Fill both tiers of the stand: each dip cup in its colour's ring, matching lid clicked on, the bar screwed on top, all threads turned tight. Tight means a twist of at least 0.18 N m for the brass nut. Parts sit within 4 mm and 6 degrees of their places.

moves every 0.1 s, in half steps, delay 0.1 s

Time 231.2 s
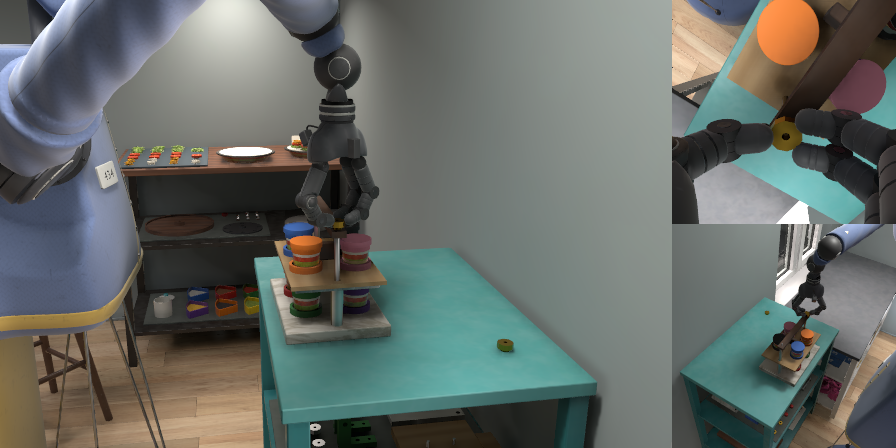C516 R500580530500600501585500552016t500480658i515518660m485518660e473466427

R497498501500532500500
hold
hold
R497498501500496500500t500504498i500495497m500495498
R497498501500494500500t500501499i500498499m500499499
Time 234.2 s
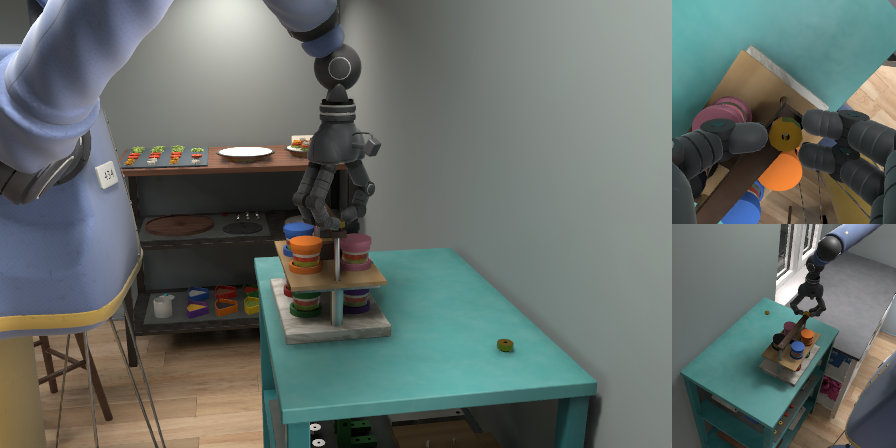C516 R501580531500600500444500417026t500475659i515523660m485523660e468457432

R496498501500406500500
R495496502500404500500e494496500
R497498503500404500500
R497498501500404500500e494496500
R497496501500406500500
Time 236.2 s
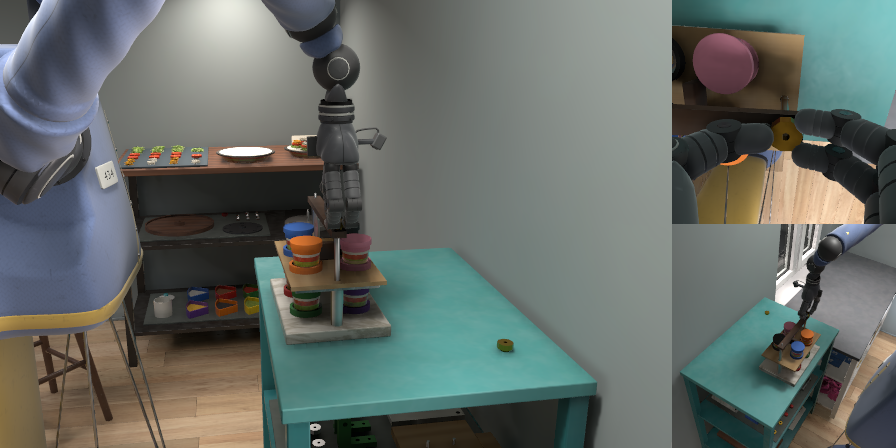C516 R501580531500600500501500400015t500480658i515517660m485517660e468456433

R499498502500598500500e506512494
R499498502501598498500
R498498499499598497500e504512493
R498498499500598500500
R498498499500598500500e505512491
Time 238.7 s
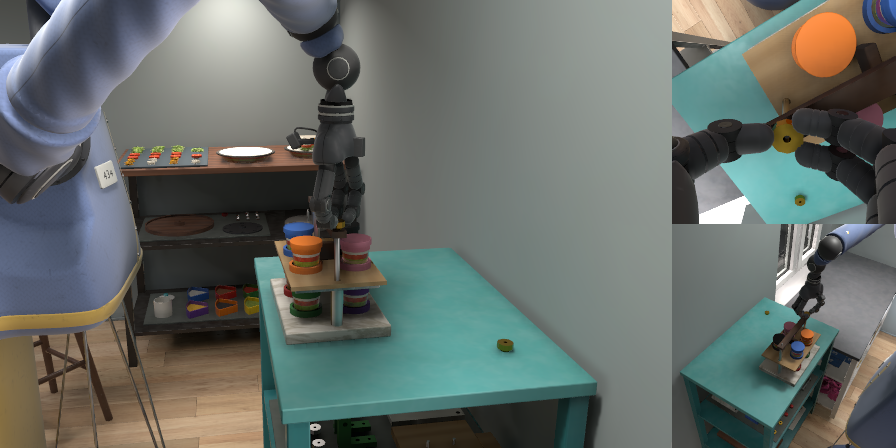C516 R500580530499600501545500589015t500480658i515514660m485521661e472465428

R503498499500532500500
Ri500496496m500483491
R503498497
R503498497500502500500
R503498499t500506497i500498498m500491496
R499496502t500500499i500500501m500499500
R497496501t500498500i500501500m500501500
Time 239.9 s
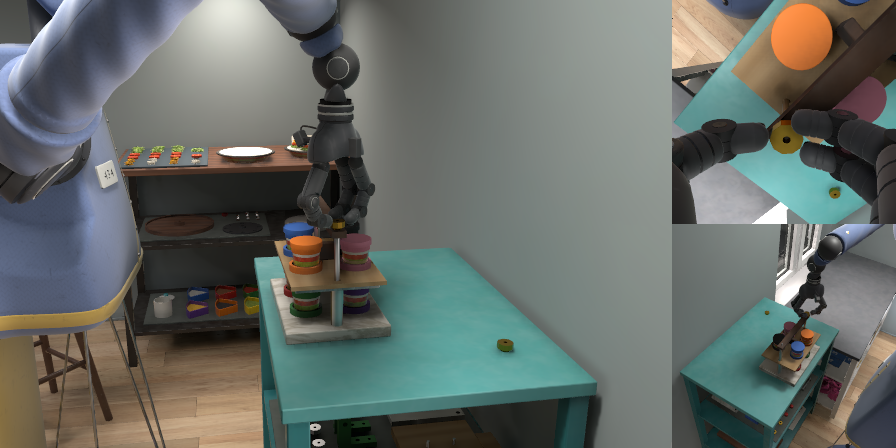C516 R500579530499600501563500578027t500474659i515520659m485527661e473465428

Ri500505501
hold
R497488503
R499472504i500499500
R515462499500490500500
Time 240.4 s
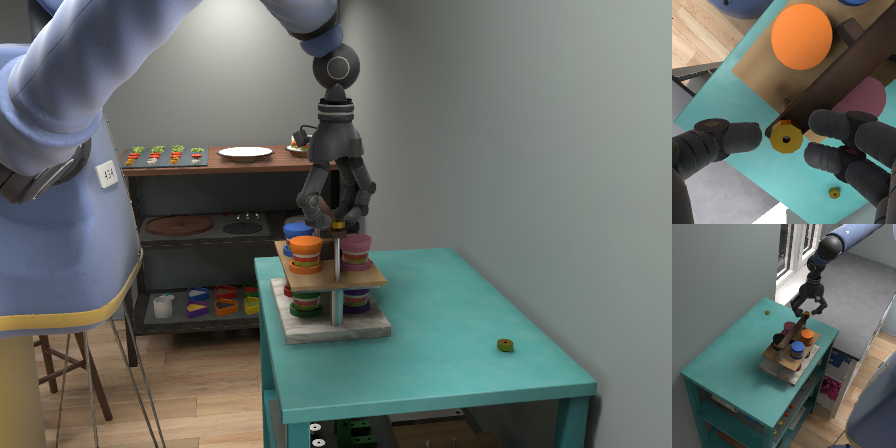C516 R500578530499600501563500578035t500471659i515528660m485528660e472464428

R547464493500472500500e489490501
R573474489500452500500e497492508
R584488489500438500500e508498513
R584496489499430497500e514502515
R580500487499426497500e513500517
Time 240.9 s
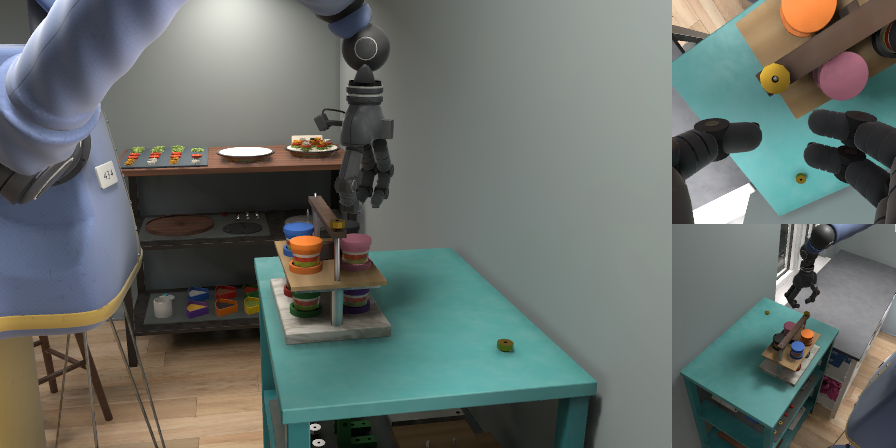C516 R516572528498600501529500596035t500471659i515528660m485528660e472462431

R574502487499426497500e514500520
R569508490501428498500e516502520
R566516491501428498500e518504521
R565522490499426497500e521506524
R560528491499426497500e522508522
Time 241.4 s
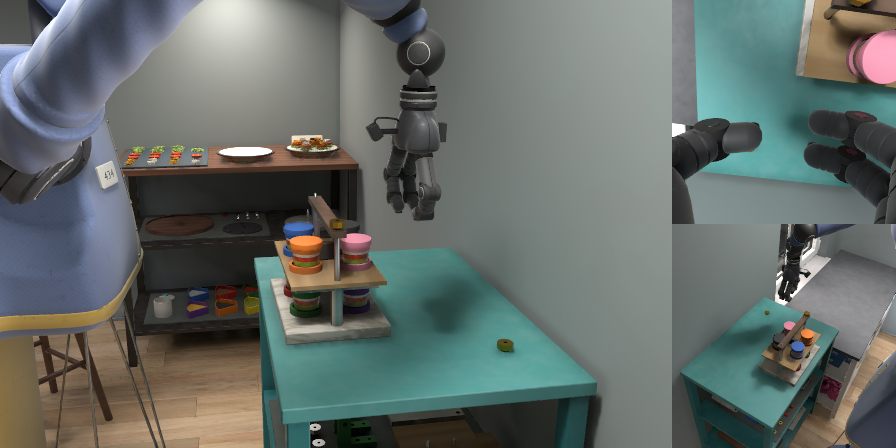C516 R536575524498600501462499592035t500471659i515528660m485528660e476462437

R556532492501428498500e522508522
R551538492501428498500e524510523
R547544493501426498500e531528515
R542550493499426497500e537548504
R541554493499426497500e536546506
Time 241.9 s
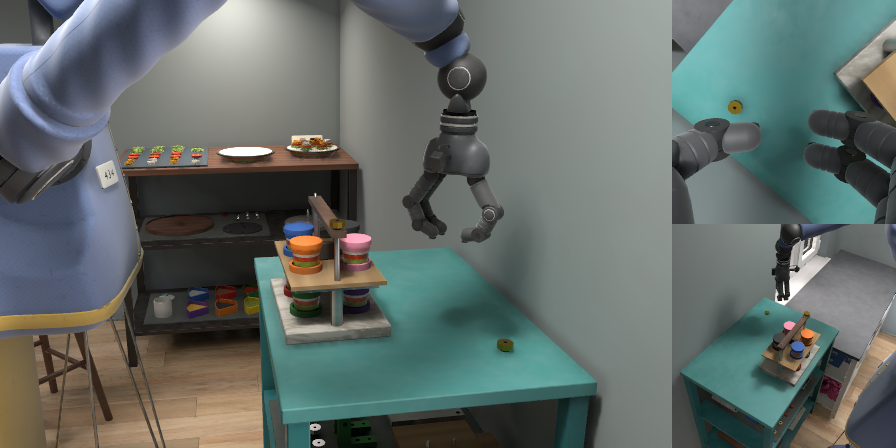C516 R551586521499600500412499547035t500471659i515528660m485528660e483467442

R540556495501428498500e537552502
R539556496501428498500e537554504
R538560494501428498500e538564500
R540562495501428498500e535556508
R542564493501428498500e537556510
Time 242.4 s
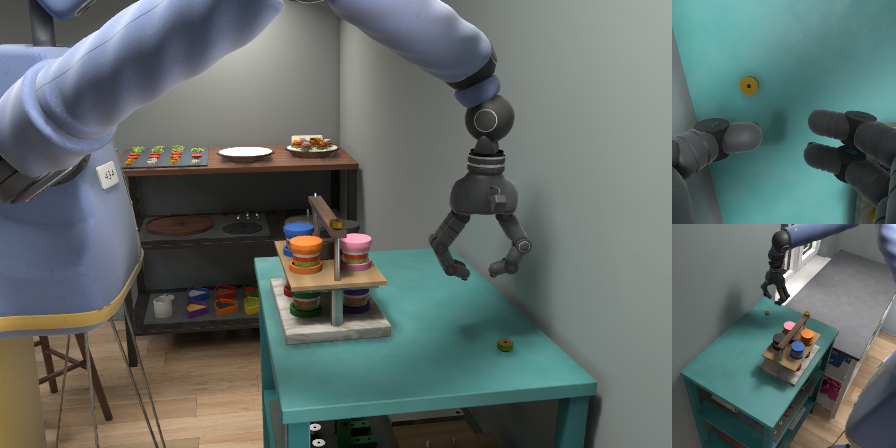C516 R563602519499600500402499482035t500471659i515528660m485528660e493480444

R542566495501430498500e537562510
R537560496501442498500e532558511
R529548495501456498500e526554505
R520526498499474497500e518544498
R506510500499488497500
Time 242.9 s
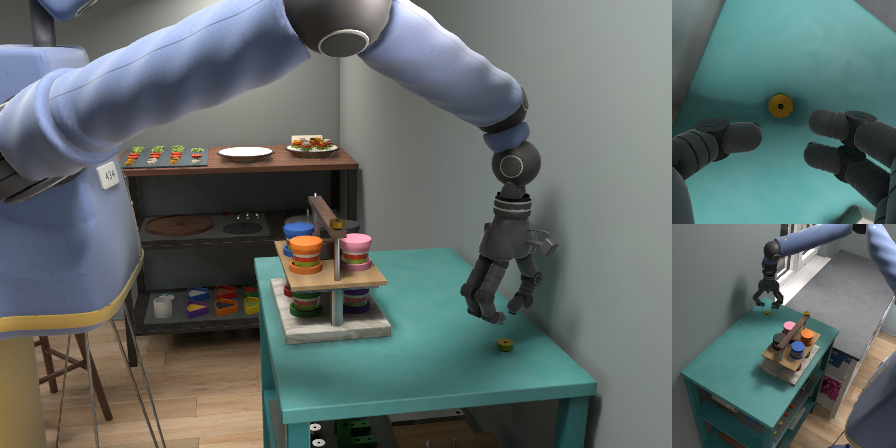C516 R573618517499600500424499435035t500471659i515528660m485528660e500493446

hold
hold
R497496501
R498504499
R498522499502500501500
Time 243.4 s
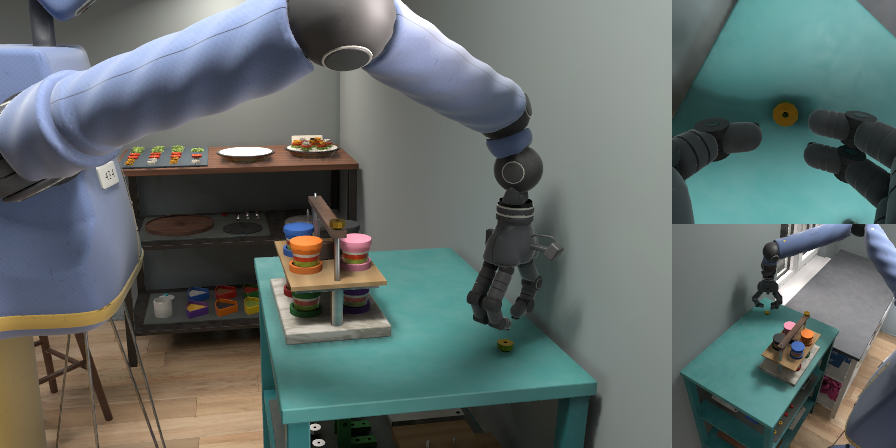C516 R574619517500600499426500432035t500471659i515528660m485528660e500494446

R497538501
R497544501
R499540502t500505500i500495500m500495500
R497530501501502498500
R497516501i500495500m500495500
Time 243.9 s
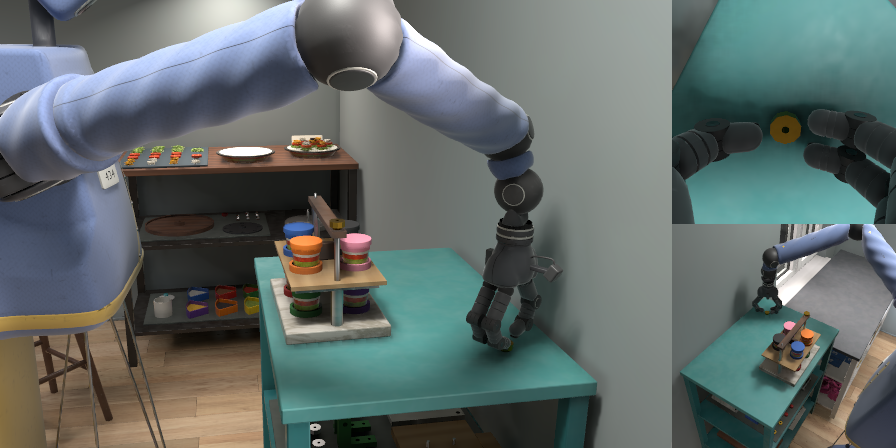C516 R574630517500600500426500432030t500473659i515526660m485526660e502501445

Rt500503500i500495500m500495500
Ri500495500m500495500
Rt500503500i500495500m500495500
Rt500503500i500495500m500495500
Rt500499500i500495500m500500499
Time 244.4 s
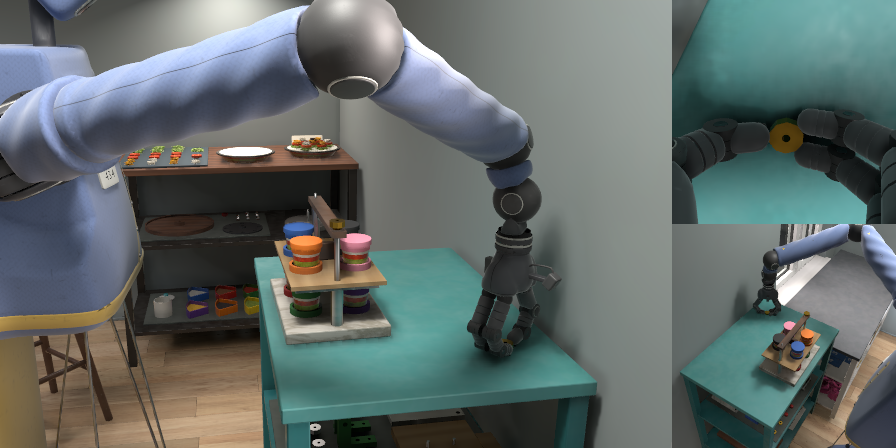C516 R574631517500600501426500433019t500477659i515519660m485519660e502501445

Rt500503497i500497498m500497498
Rt500508495i500495496m500494496
Rt500509495i500495496m500493497
R497488503t500507497i500496498m500495498
R497472503t500507497i500494498m500494498
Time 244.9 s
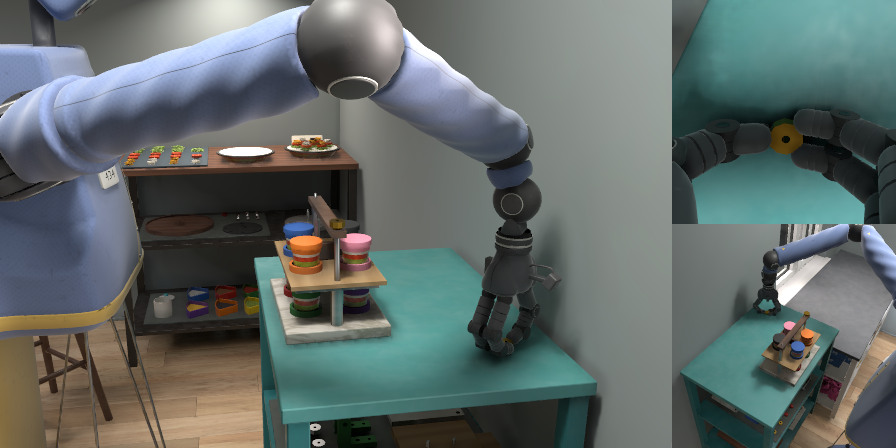C516 R574631517500600501426500433015t500479657i515517659m485517659e502501445

R491452508500494500500
R477430518500484500500t500508497i500493497m500493498e486458504
R465414528500474500500e481444506
R455412538500462500500i500492497m500492497
R450414542499454502500t500510495i500491496m500491496
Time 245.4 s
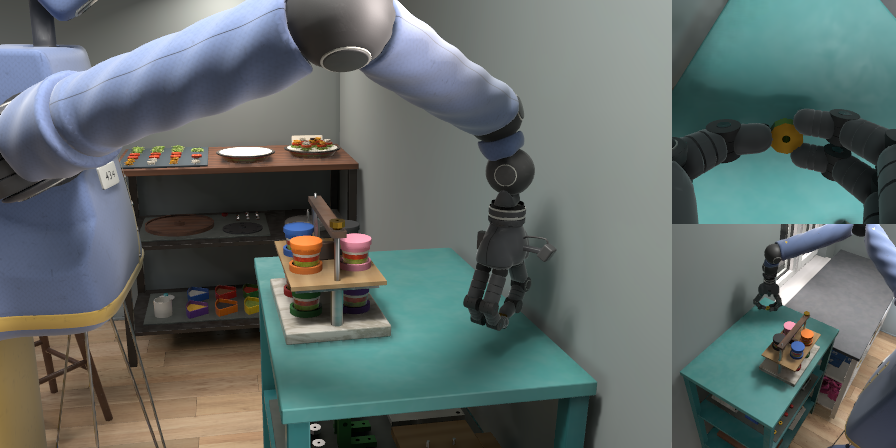C516 R569615521501600501436501423015t500480658i515517659m485517660e497489445

R447414543499450502500t500511495
R447414543500448500500
R447414543500446500500e475438519
R448414541499444502500
R449414544499442502500
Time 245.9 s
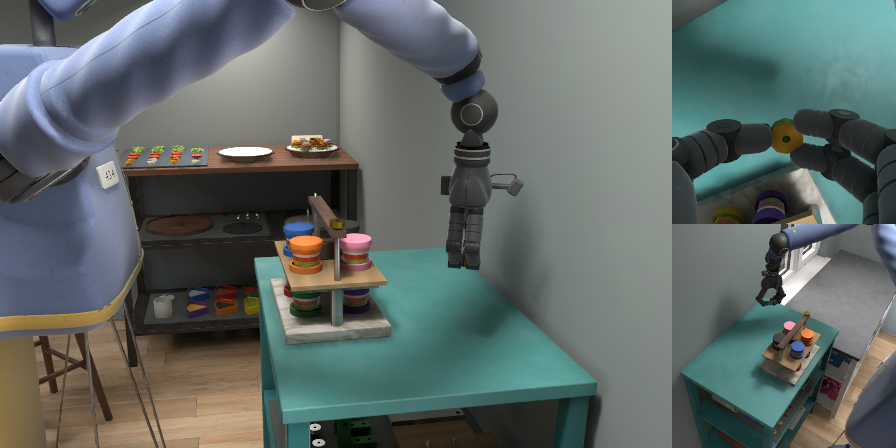C516 R555593532501600501479501402014t500480658i515516659m485516660e490472448

R447416543499440502500
R445416545499438502500
R443420548500440500500
R438428553500440500500e468446525
R432444557499440502500e473452529
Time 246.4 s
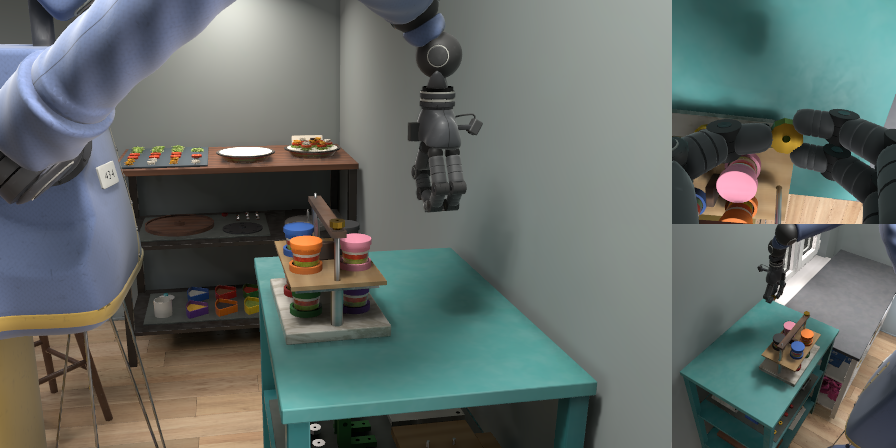C516 R540571544501600501535500406014t500480658i515516659m485516660e481456454

R424464563501438503500e481466530
R420484568501438503500
R418498567499440502500
R417502569499442502500
R418504567501446503500
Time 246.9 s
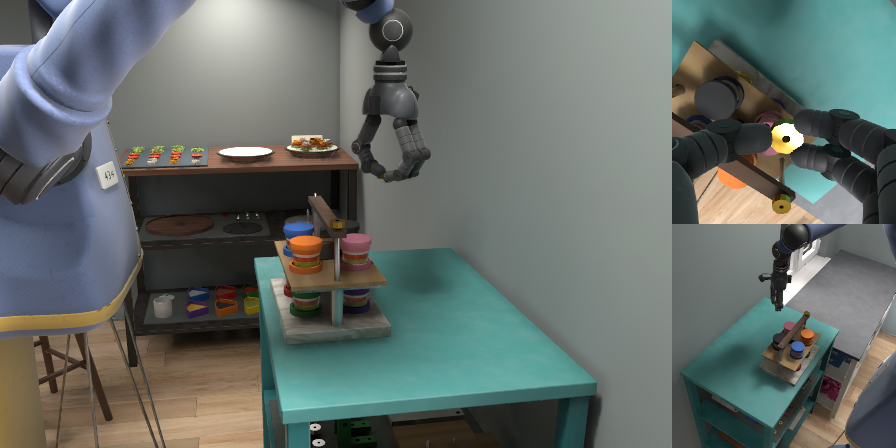C516 R520566561500600500580500440014t500480658i515516659m485516660e477448464

R415504568502446501500e502486539
R416506567502448501500e500484542
R418504567501452503500e501486547
R423504565501458503500
R435504556502466501500
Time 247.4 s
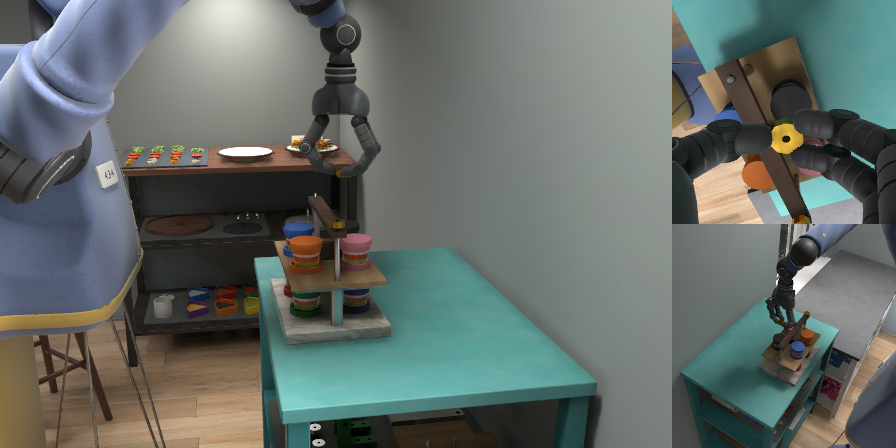C516 R498567579500600500599500485014t500480658i515516659m485516660e477443477

R452502543502476501500
R470500526501486503500
R485498512
R495498502
hold
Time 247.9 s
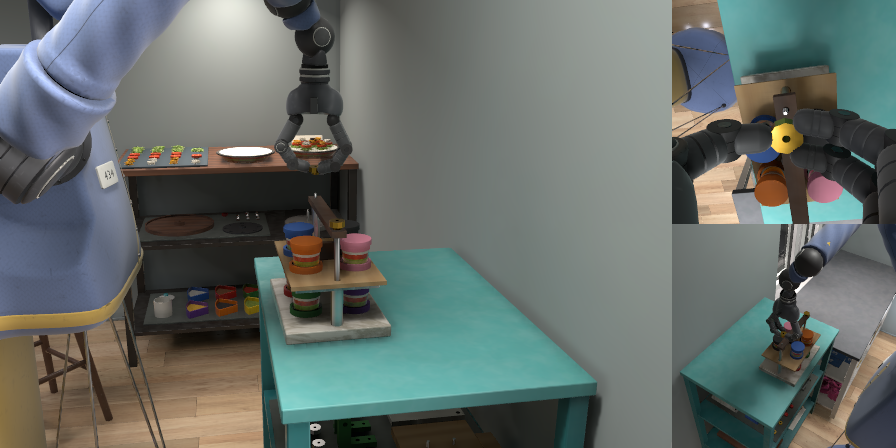C516 R489568587499600501600501501014t500480658i515516659m485516660e477442482

hold
R497512503498500495500
R496526505496498492500
R498536506496500492500
R499536504498500495500
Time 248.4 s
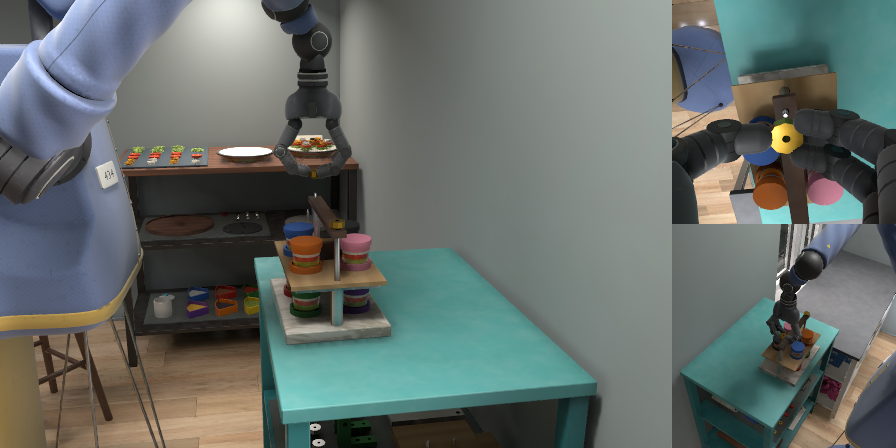C516 R489572587502600499600498501014t500480658i515516659m485516660e479443486

R497530501e511510512
R498520499e509508505
R496514501
R497512503
hold
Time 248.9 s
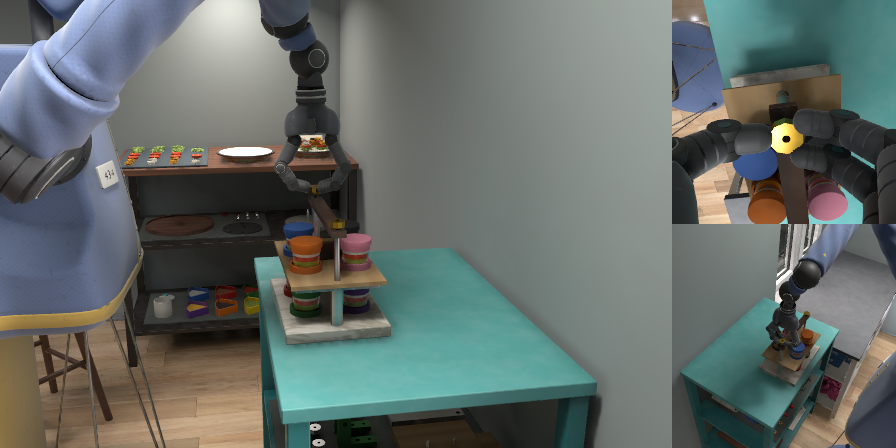C516 R489579587503600499600497501014t500480658i515516659m485516660e481445488

R497500501
hold
hold
R499498502500540500500t500509496
R499498502501580498500
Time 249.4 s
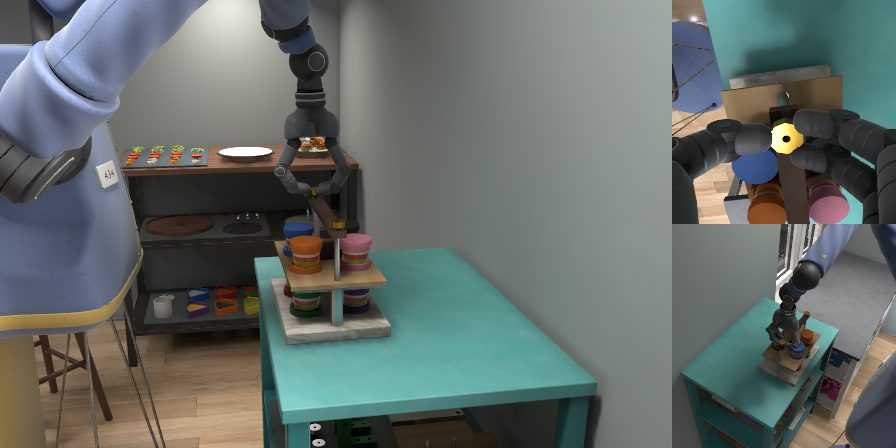C516 R489580587503600498599497490014t500480658i515516659m485516660e482446488

R499500502501598498500t500508496i500493496m500493496e516518503
R499500502500598500500t500507497
R499498502500598500500i500493497
R499498502500596500500m500494497e518522498
R499498502500598500500i500494497
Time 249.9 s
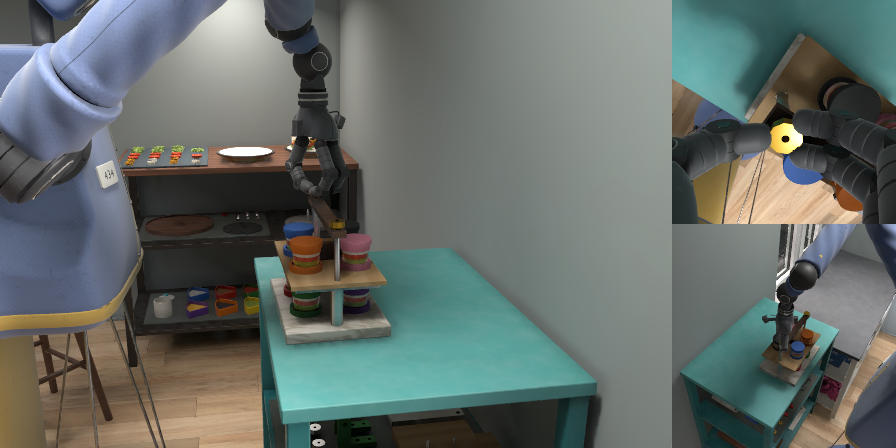C516 R489580587500600496554497416014t500479658i515516659m485516659e486451488

R497498501499598497500
R497500501499598497500e520526492
R497500501500596500500
R497498501500598500500e518526483
R498500499500598500500
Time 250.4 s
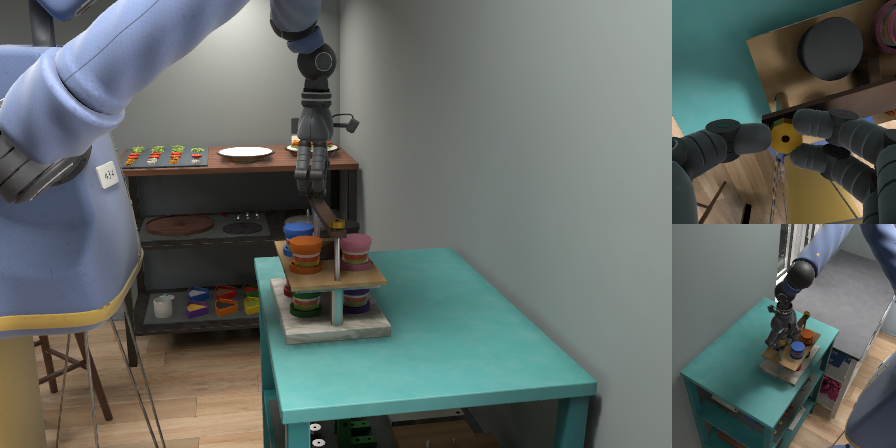C516 R489580587497600497466496406014t500479658i515516659m485516659e491457485

R497500501500596500500e516524484
R498498499500598500500
R498498499500598500500
R498500499498596499500e516526484
R498500499498596499500
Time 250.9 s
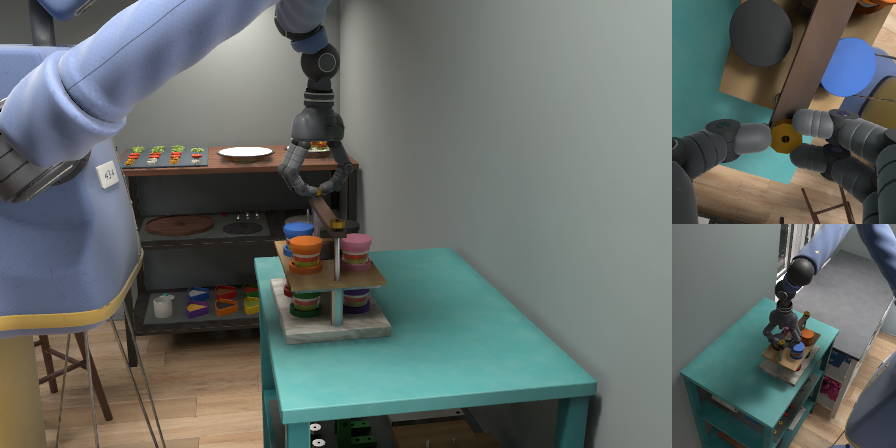C516 R490580587496600500405496468014t500479658i515516659m485516659e495464481

R496498501501596498500e512522483
R496498501501596498500
R496500499500594500500e511522487
R496500501500594500500
R496498501500594500500e508518488
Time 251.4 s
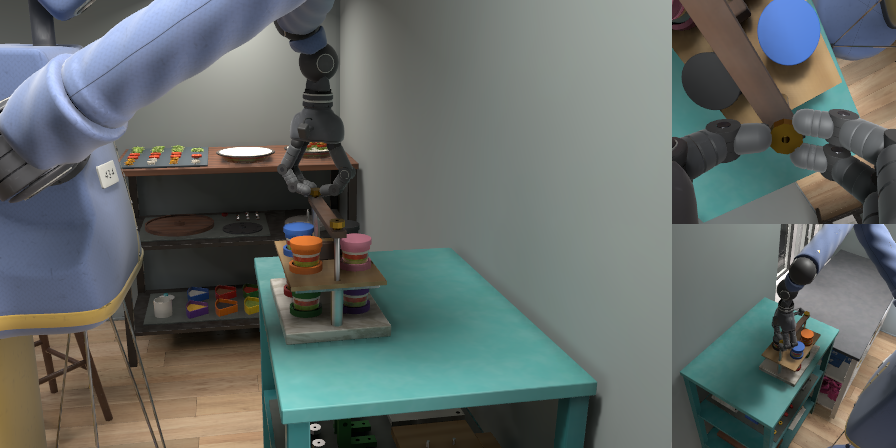C516 R489580587498600503416496554014t500479658i515516659m485516659e498469478

R496500501500592500500
R496500501501592498500
R496498501501592498500e508514496
R496500501500594500500
R495500502500594500500e506510502
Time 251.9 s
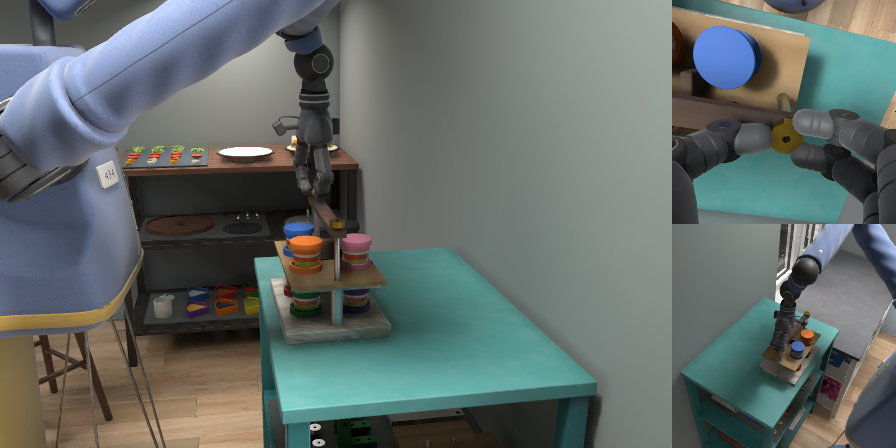C516 R489580586501600504486496599014t500480658i515516659m485516660e500472477

R495498502500590500500
R495498502501588498500e489480507
R497500503501592498500e484468509
R497498503501594498500
R497498503500572500500e503504503
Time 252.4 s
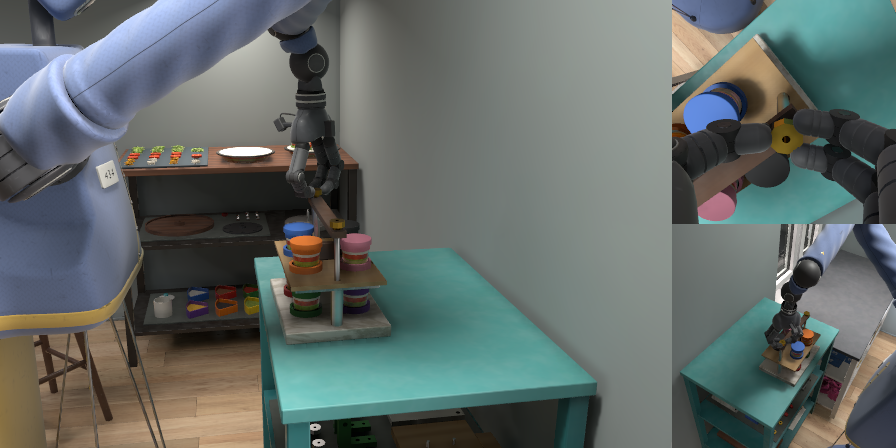C516 R489580586504600502566496575014t500480658i515516659m485516660e498469480

R497500501500534500500
hold
hold
R497498501500496500500t500505498i500495498m500495498e495492496
R497496501500494500500t500501499i500498499m500499499e487482495
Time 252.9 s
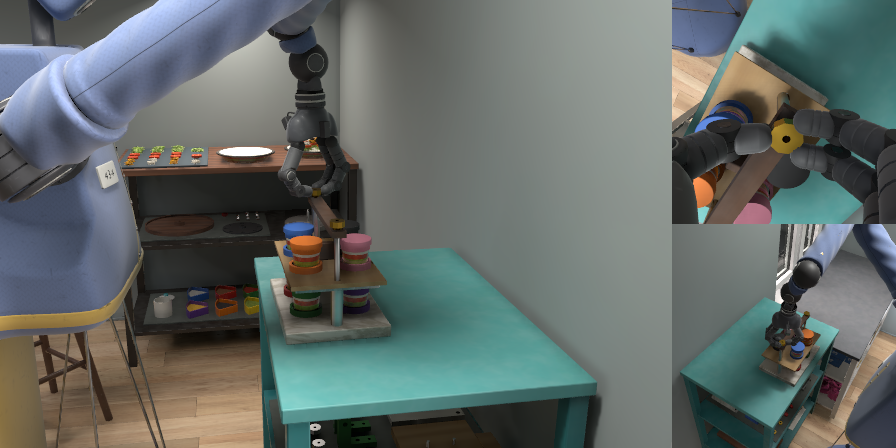C516 R489580586503600501576497565014t500480658i515516659m485516660e498468481

R497494501499494504500t500499500i500501500m500501500e487480495
R497492501499488508500t500498500i500502500m500502500e489484494
R497494501498458506500t500497500i500503500m500503500e492486493
R497496501499424502500t500496500i500503500m500504500
R499496502500408500500i500502499e490486499
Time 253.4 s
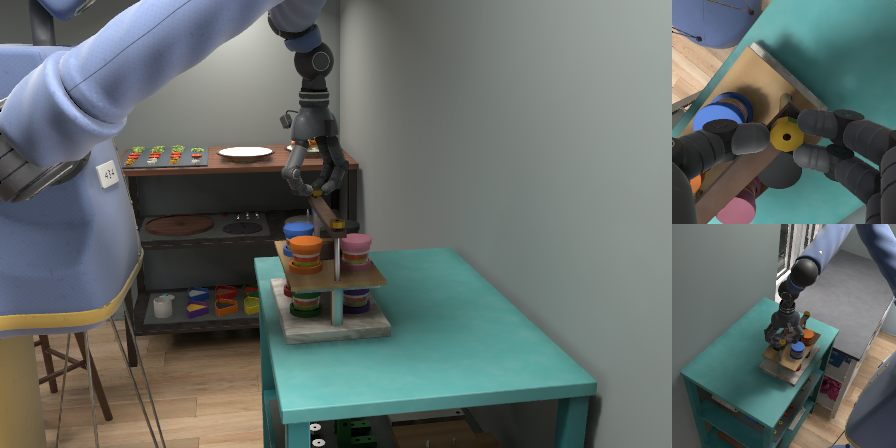C516 R489579586499600501552500585022t500476658i515521660m485520660e495463481

R499496502500404500500t500499500i500502499m500502499
R497498501500404500500i500501499e489484502
R499500502500406500500i500501500m500501500
R499498502500406500500e488486504
R499498504500404500500i500501501m500501501
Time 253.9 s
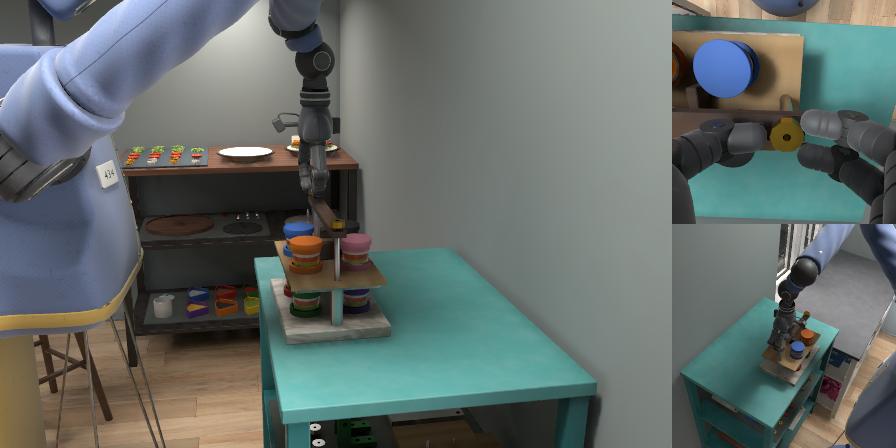C516 R489579586499600501467499594025t500475658i515522659m485522660e491458481

R499496504498404499500e489484507
R499496504498406499500e499496504
R499498504500408500500
R499500502499408502500
R499498502500404500500e490486505
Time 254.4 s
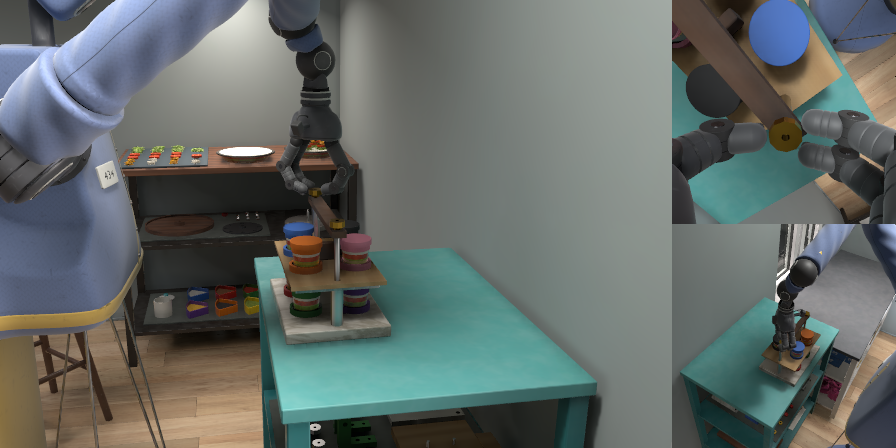C516 R490579586499600500406499534026t500475658i515523660m485523660e490456483

R497498503500402500500
R497498503500402500500e487482506
R496498505500402500500
R497498503500400500500
R497498503500400500500e485484506
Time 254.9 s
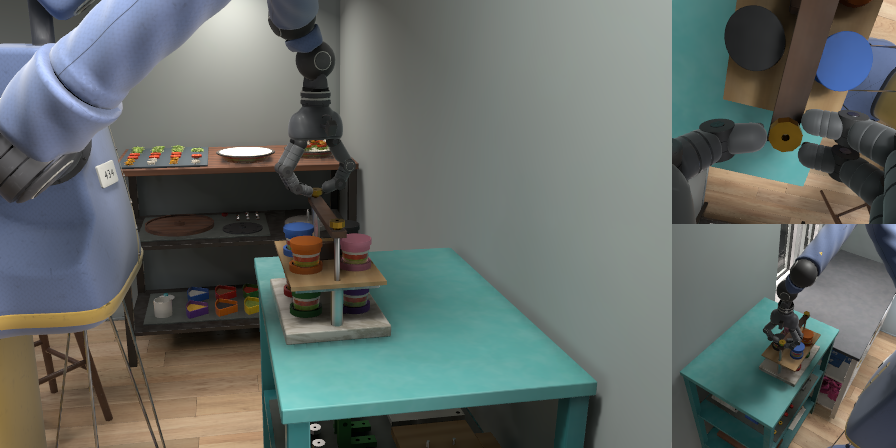C516 R490579587500600499416499446026t500475658i515523660m485523660e486451485

R497496503500400500500
R495496502500402500500e483482507
R495498502500400500500
R497498501500400500500e484484505
R497498501500402500500
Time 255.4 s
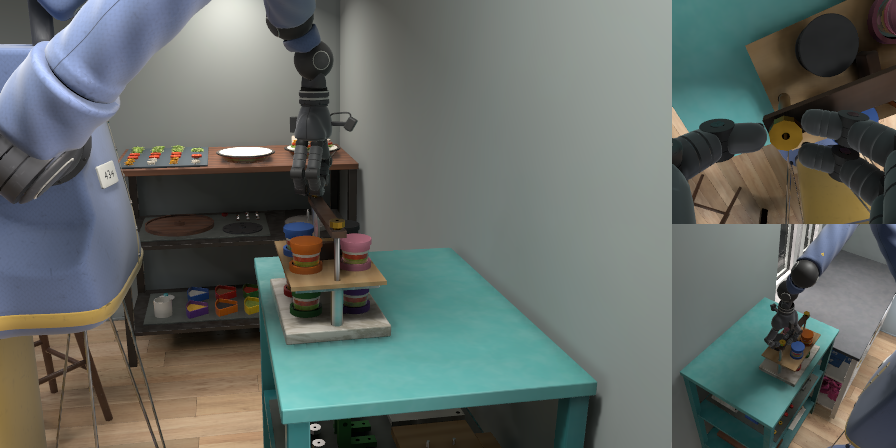C516 R489579587500600500493500400026t500475658i515523660m485523660e481445487

R496498501500402500500
R496498501500400500500e484482505
R496498501500402500500
R495498502500402500500
R497498501500400500500e484486505
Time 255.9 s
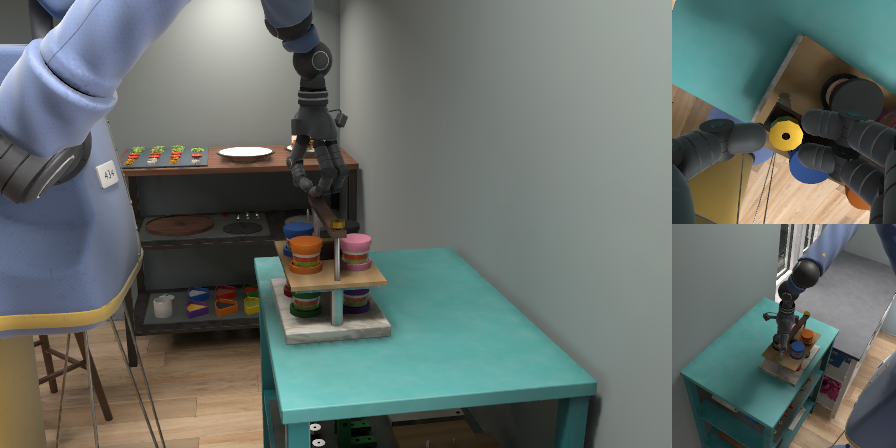C516 R489579587501600500575500434026t500475658i515523660m485523660e477440488

R498498499500400500500
R497498501500400500500
R498498499500400500500t500501500i500499500m500499500e485484507
R497498501500426500500t500505500i500495500m500495500
R497496501500464500500
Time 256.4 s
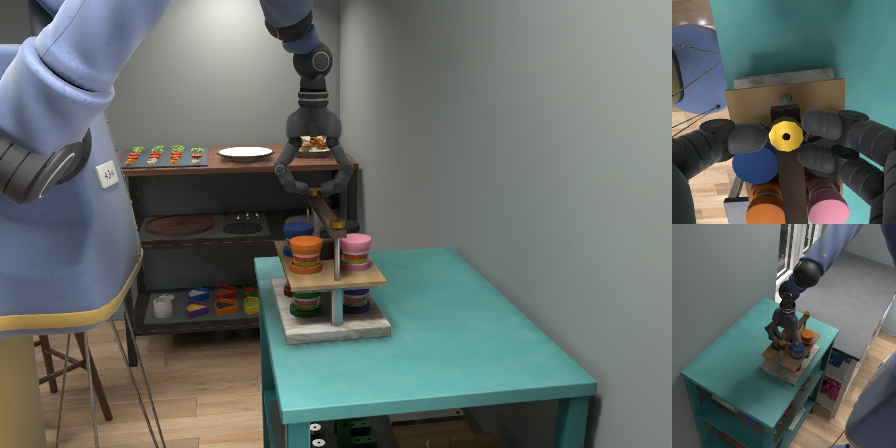C516 R489579587500600501599500515023t500476658i515522660m485522660e472436490

Rt500504500i500495500m500495500
R499498502500502500500t500499500i500499500m500499500
R497498503500528500500t500502498i500497498m500498498
R497498503498566499500t500506496i500495497m500496497
R497498503498590499500t500508496i500494497m500494497e516518495
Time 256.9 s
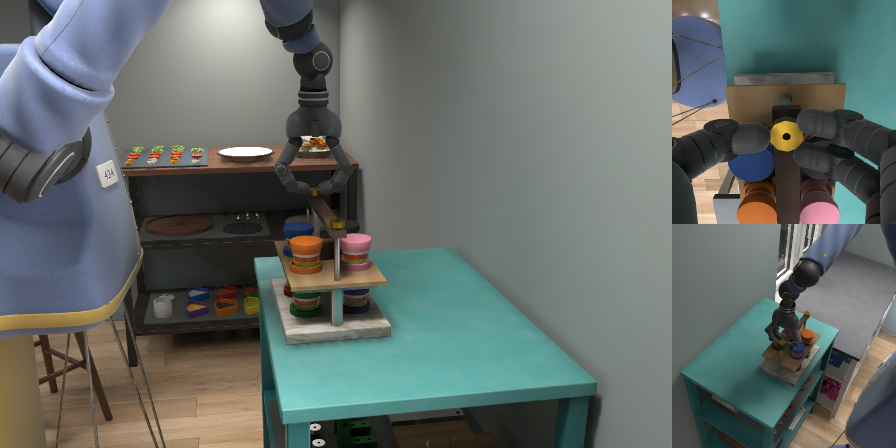C516 R489579587500600501600500496017t500479657i515519660m485518659e473437490

R497500503501596498500
R497498503501596498500t500507498i500493497m500494498e518518491
R499500502500596500500
R499500502500598500500e521520494
R499500502500598500500
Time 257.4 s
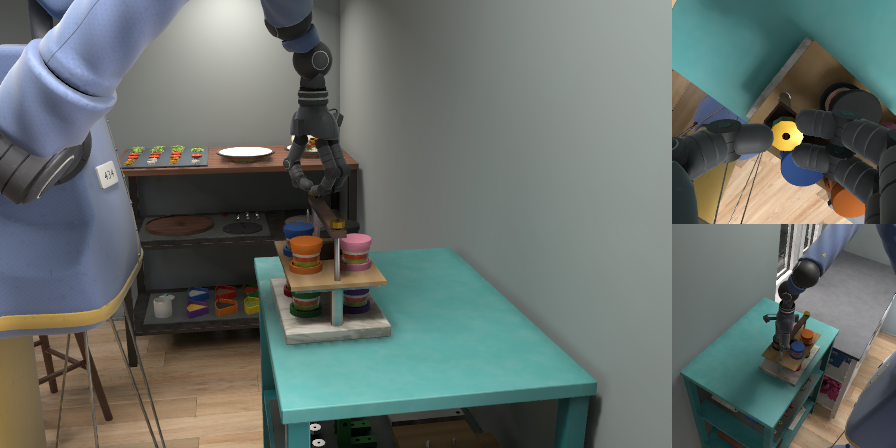C516 R489579587501600500560500420016t500480657i515518660m485518660e478441488

R499500502500598500500e519520494
R499500502500596500500
R499500502501596498500
R499500502501596498500e519520494
R500500500500596500500
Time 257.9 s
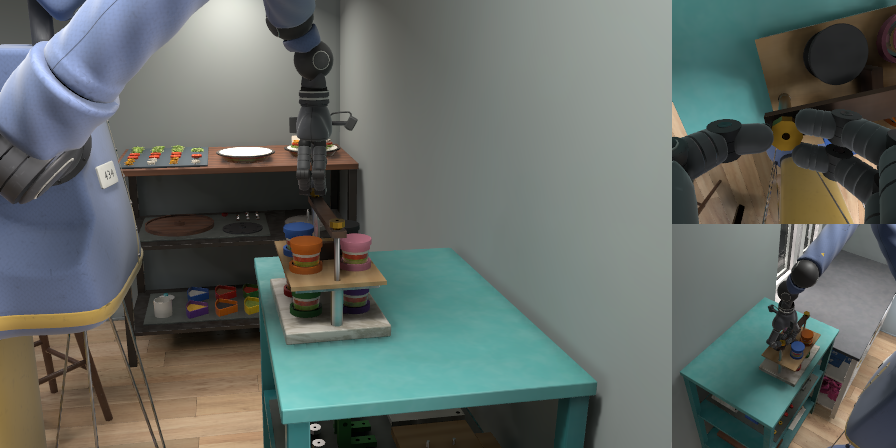C516 R489579587501600500474500403016t500480658i515518660m485518660e482446486

R498500499500598500500e516520495
R498500499498596499500
R498500499498596499500
R498500499500596500500e518524491
R498500499501596498500
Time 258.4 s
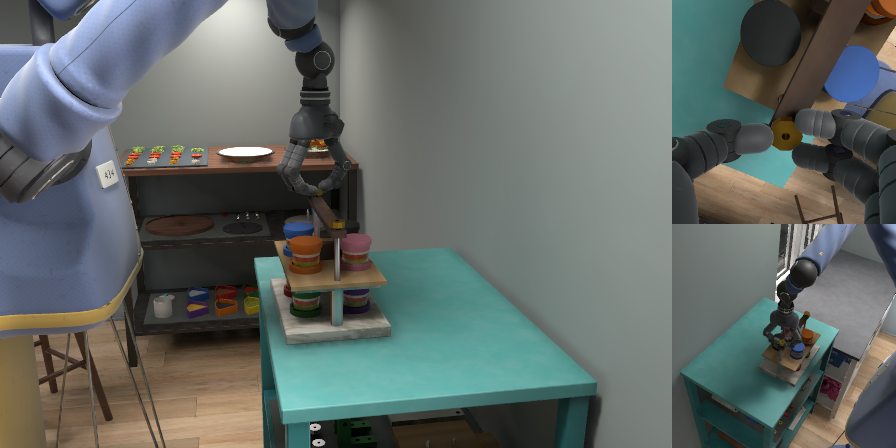C516 R490579587500600499408499460015t500480658i515518660m485518660e487451485

R498500499501596498500e516522491
R498500499500596500500
R498500499500598500500e516522491
R498500499500596500500
R496500499500596500500e515520493
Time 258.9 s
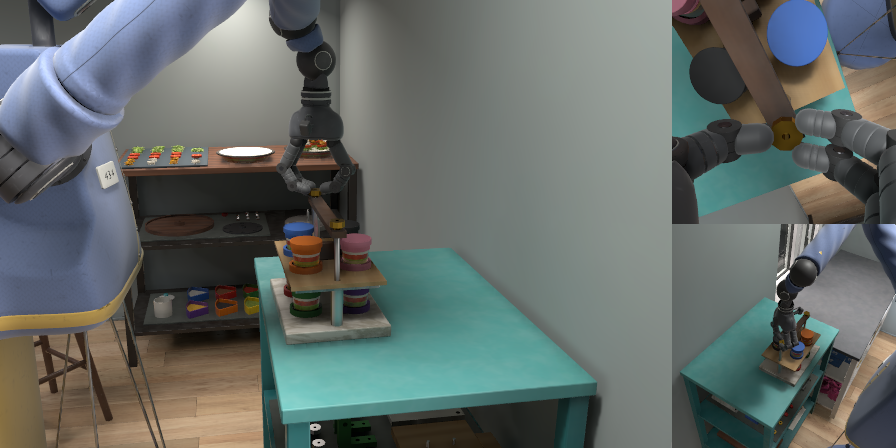C516 R490579587499600500412499548015t500480658i515518660m485518660e490457483

R496500499500596500500
R496500501499596497500
R496500501498596499500e513520494
R496500501500598500500
R496500501500598500500e511520491
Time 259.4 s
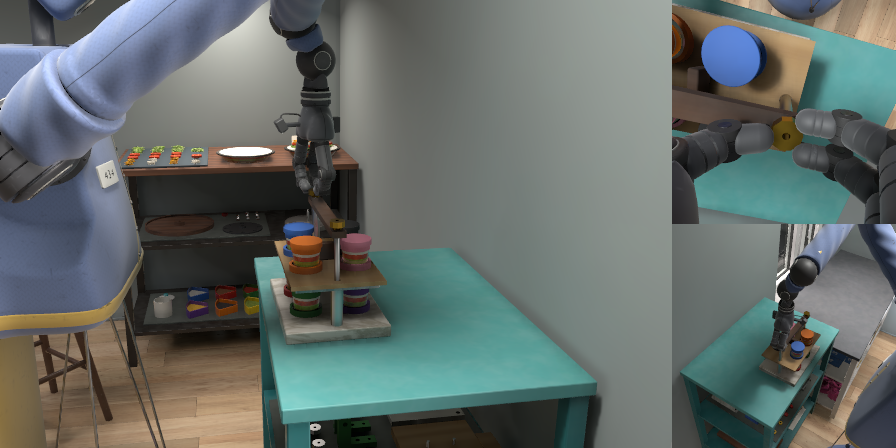C516 R489579586499600500482499598015t500480658i515518660m485518660e494462481

R496500501500596500500
R496500501500596500500e512518496
R495500502501598498500
R495500502499596497500
R497500503500578500500e509516499
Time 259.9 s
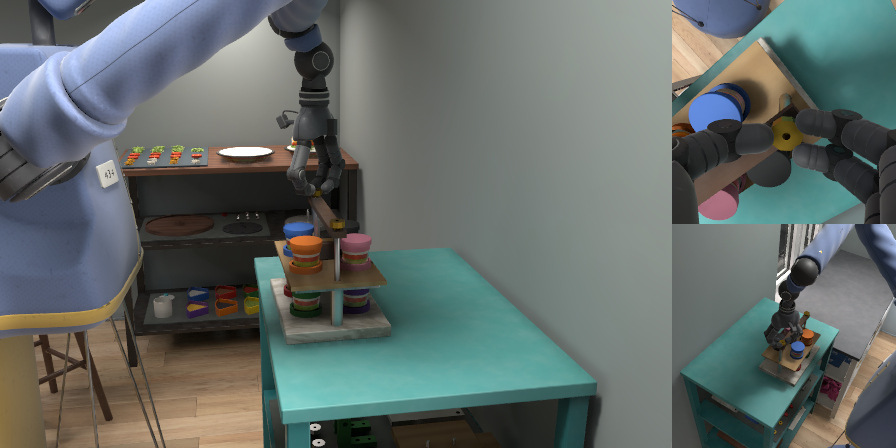C516 R489579586500600501566499575015t500480658i515518660m485518660e497466480

R497500501500540500500
R497500501
hold
hold
R497500501499496502500t500503499i500496498m500497499
R497500501499494502500t500501500i500499500m500499500
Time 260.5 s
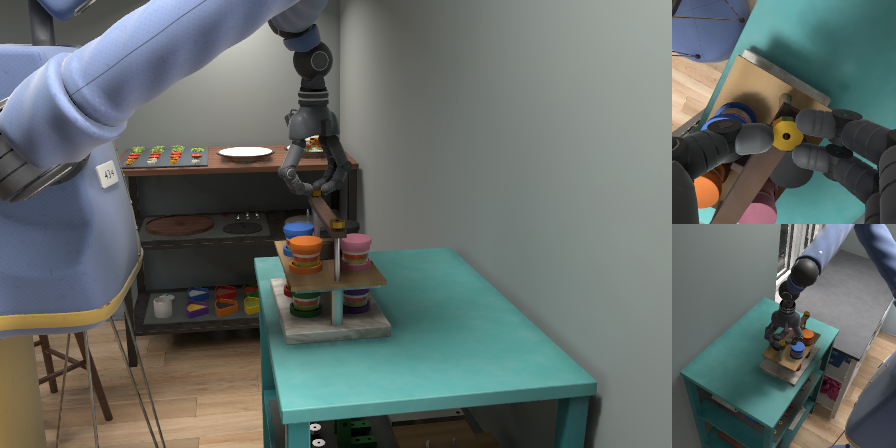C516 R489579586500600501579499562015t500480658i515518660m485518660e497466480

R497500501500494500500t500499500i500501500m500501500
R497500501500488500500t500497500i500503500m500503500
R497500501500456500500t500496500i500504500m500505500
R499500502500422500500m500504500e492490499
R499498502500406500500i500502500
